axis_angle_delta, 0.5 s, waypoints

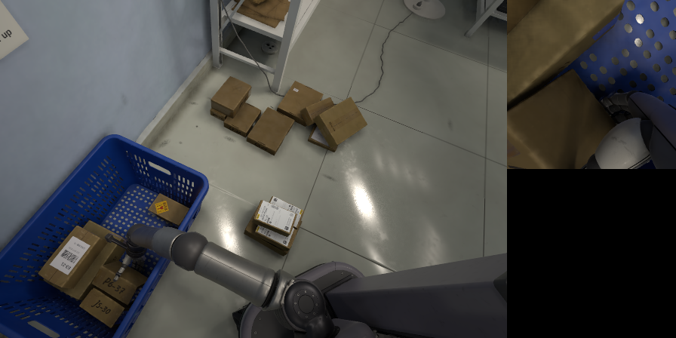R 507 -458 74, 72 59 -37, -27 -25 -93, 81, tips 14 -18 99, 18 94 101, 4 92 104, -10 92 101. Base. Camera 218 -239 1104, -27 -37 -89, -90 42 10

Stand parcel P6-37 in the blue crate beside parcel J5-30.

position: -0.6 -0.6 -0.1; rotation: 0.05 -0.71 -0.70 0.1; thumb: -0.1 0.1 0.0; index: 0.0 -0.1 0.0; middle: 0.0 -0.1 0.0; ring: 0.0 -0.1 0.0
base: 0.0 0.0 0.0
